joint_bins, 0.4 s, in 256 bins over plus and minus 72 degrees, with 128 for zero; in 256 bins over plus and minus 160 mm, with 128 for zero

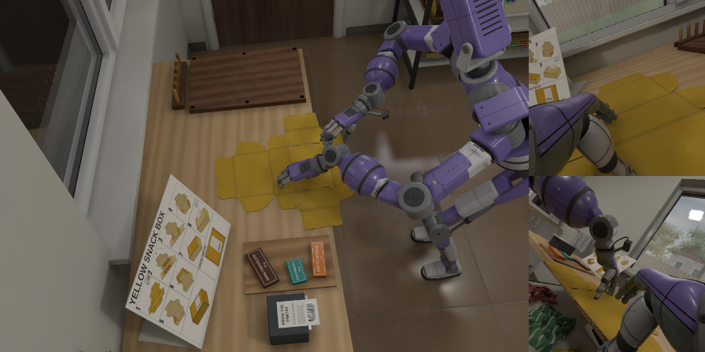R joints 70 56 -71 124 -16 -31 75, 504 -63 54, 49 34 -80, 66 45 60, 77, tips 15 -2 124, 21 90 125, 4 90 125, -12 91 122. L joints 93 29 -74 85 31 -56 74, 659 53 23, 13 -26 -96, -99 -11 -10, 84, tips 15 0 125, 21 -99 126, 4 -99 125, -12 -100 122. Torso joints 341. Base. Camera 733 1101 1429, 2 -61 -80, -100 6 -7

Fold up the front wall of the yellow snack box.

168 125 102 107 169 156 107 159 128 131 128 128 128 128 128 128 128 128 128 128 128 128 128 128 128 128 128 234 128 133 128 128 128 128 128 128 128 128 128 128 128 128 128 128
